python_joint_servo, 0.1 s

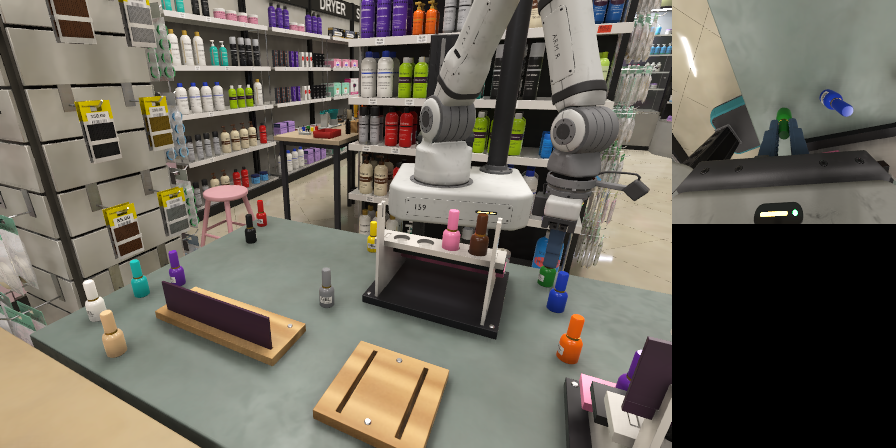R joints -32 26 129 -1 25 -39, 398 208 56, -1 -1 -100, 95 -32 0, 14. Torso joints 487. Base. Camera 1072 13 366, -88 -27 -38, -29 96 -1
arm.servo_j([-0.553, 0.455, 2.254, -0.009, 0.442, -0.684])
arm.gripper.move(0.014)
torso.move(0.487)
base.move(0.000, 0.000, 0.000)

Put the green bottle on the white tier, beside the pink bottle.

arm.servo_j([-0.526, 0.373, 2.261, -0.006, 0.514, -0.624])
arm.gripper.move(0.000)
